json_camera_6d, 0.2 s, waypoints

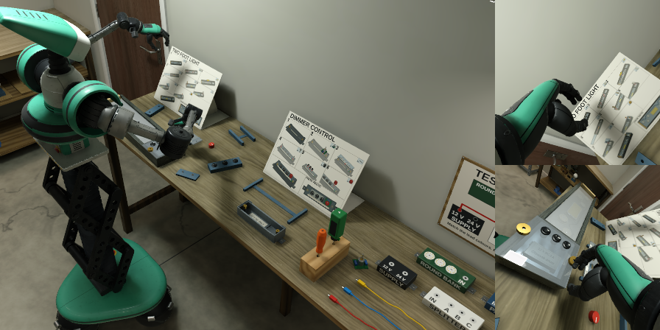R -306 -121 2191, 0 78 63, -61 -50 62, 35, tips 15 20 124, 23 67 125, 6 73 125, -10 40 66, -21 39 60. L -420 -579 2297, 23 58 78, -89 45 -7, 40, tips 15 -19 124, 23 -74 125, 6 -74 126, -10 -40 66, -22 -39 60. Base. Camera 2232, 2 -78 -62
{"right": {"position": [-0.306, -0.121, 2.191], "rotation": [-0.794, 0.379, -0.475, -0.608, -0.501, 0.617], "gripper": 0.035, "thumb": [0.015, 0.020, 0.124], "index": [0.023, 0.067, 0.125], "middle": [0.006, 0.073, 0.125], "ring": [-0.010, 0.040, 0.066], "little": [-0.021, 0.039, 0.060]}, "left": {"position": [-0.420, -0.579, 2.297], "rotation": [0.394, 0.681, -0.617, -0.890, 0.451, -0.070], "gripper": 0.040, "thumb": [0.015, -0.019, 0.124], "index": [0.023, -0.074, 0.125], "middle": [0.006, -0.074, 0.126], "ring": [-0.010, -0.040, 0.066], "little": [-0.022, -0.039, 0.060]}, "base": [0.000, 0.000, 0.000]}

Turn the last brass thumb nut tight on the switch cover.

{"right": {"position": [-0.311, -0.120, 2.191], "rotation": [-0.499, 0.535, -0.682, -0.867, -0.320, 0.383], "gripper": 0.038, "thumb": [0.015, 0.020, 0.124], "index": [0.027, 0.074, 0.126], "middle": [0.006, 0.073, 0.125], "ring": [-0.010, 0.040, 0.066], "little": [-0.021, 0.039, 0.060]}, "left": {"position": [-0.421, -0.579, 2.298], "rotation": [0.394, 0.681, -0.617, -0.889, 0.452, -0.070], "gripper": 0.040, "thumb": [0.015, -0.019, 0.124], "index": [0.024, -0.074, 0.126], "middle": [0.006, -0.074, 0.126], "ring": [-0.010, -0.040, 0.066], "little": [-0.021, -0.039, 0.060]}, "base": [0.000, 0.000, 0.000]}
